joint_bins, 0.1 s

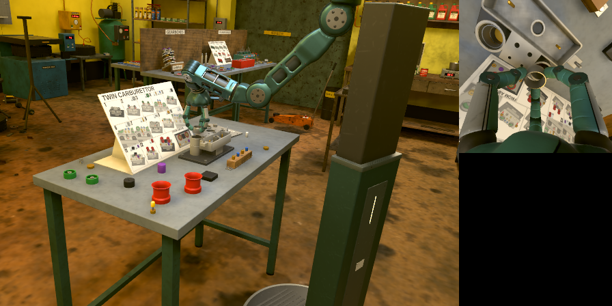R joints -36 34 75 -43 -108 -99, 503 218 123, 0 -1 -100, -51 86 -1, 34, tips 0 -26 152, 22 13 152, -22 13 152. Torso joints 811. Base. Camera -660 1031 545, 71 -61 -35, -63 -78 7

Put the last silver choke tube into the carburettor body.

127 127 129 128 128 128 34 128 128 128 128 128 128 128 128 128 128 128 128 128
